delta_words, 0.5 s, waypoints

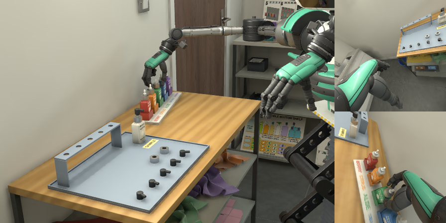R -62 531 1782, 1 100 1, -90 1 -45, 38, tips 15 21 124, 24 73 126, 6 73 125, -10 40 66, -22 40 58. L 272 362 981, 0 100 0, 99 0 16, 96, tips 15 12 123, 21 -106 124, 4 -106 125, -13 -107 122, -28 -104 102. Base. Camera 636, -1 34 94, 100 3 0

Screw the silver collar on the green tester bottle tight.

R left 2 away 1 tipnear 1 ccw 44 open 1t500500500i500499500m500500500r500500500l501499501 L right 0 B500500500
